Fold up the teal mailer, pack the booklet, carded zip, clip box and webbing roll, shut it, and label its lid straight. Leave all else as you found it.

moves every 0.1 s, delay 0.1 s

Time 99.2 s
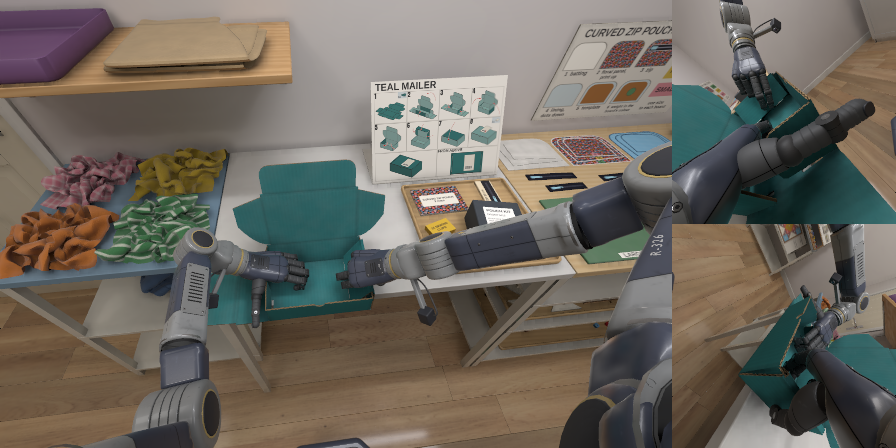C548 R515658346498588547401503489043t515524624i523584625m506579625r490541560l479540557e593556309 L468670346522597507403522494053t623484539i523418604m505415607r487422606l468431591e444627271 E493549

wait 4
R502503502499498504500
R499499501498494511500t500496500i500498500m501496500l500500501
R496496501498493514500t500490501i501500500m501503500l500500502
R494493500498493515500t500487500m500508500r500500502
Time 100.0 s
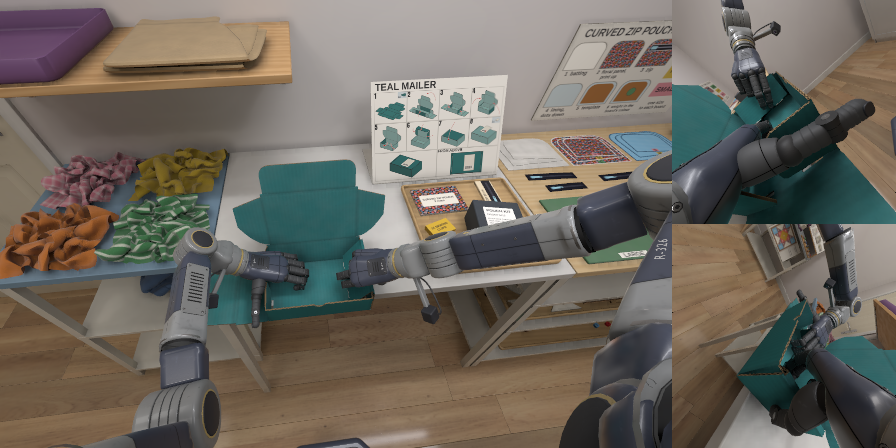C548 R514658346489588546401495485041t515523624i523582625m506576625r490541561l479540557e595558307 L468670346522597507403522494053t623484539i523419604m505415607r487422606l468431591e444627271 E493549

R496495498498492515500t500490500i500502500r500500502
R499499498498492514500i500501500r500500502l500500501
R501500498498492514500t500498500r500500502
R502501498498493514500
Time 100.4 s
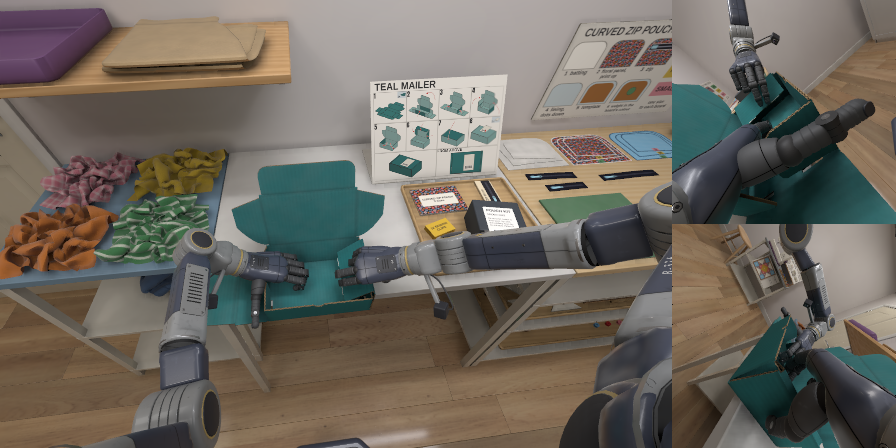C549 R511655345464584540407473474059t515510624i524585625m506584625r490541564l478540559e599565303 L468670345522597507403522494052t623484539i523419604m505415606r487423606l468431591e444627270 E493549

R501504499499496508500r500499501
R499508500500499501500r500499501
R498510500500501498500i500499500
R498512500500501497500
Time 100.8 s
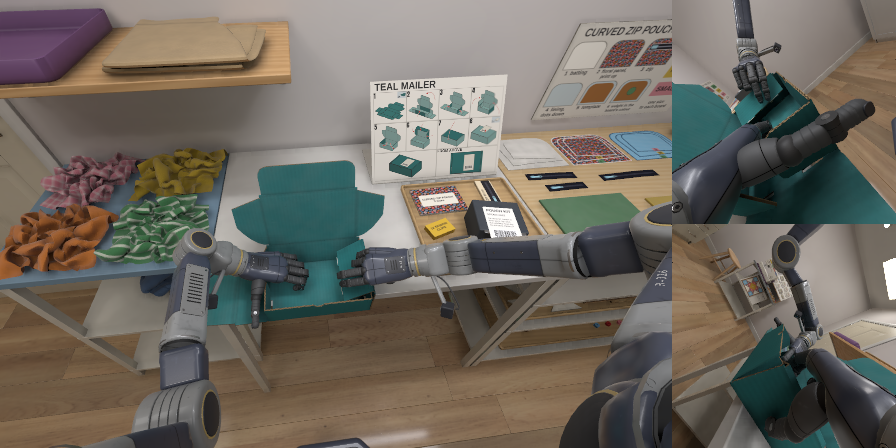C548 R511656345451579537414461469061t515508624i524585625m506584625r490541564l478540559e600571302 L467670345522597507403522494052t623484539i523419604m505415606r487423606l468431591e443627270 E493549

R498514500500501497500
R497515500500502496500r500498504
R497517499500502496500t500503501
R498516500499502497500t500505501r501497505
